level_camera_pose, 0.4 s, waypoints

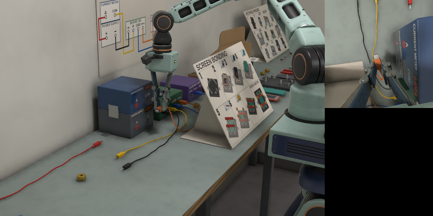R -4 546 1556, -2 100 -5, -92 0 40, 15. Base. Camera 659, 0 34 94, 100 0 0
R499636639498600495408500540015 B500500500

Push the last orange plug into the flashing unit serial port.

R516635674498600496408500540000
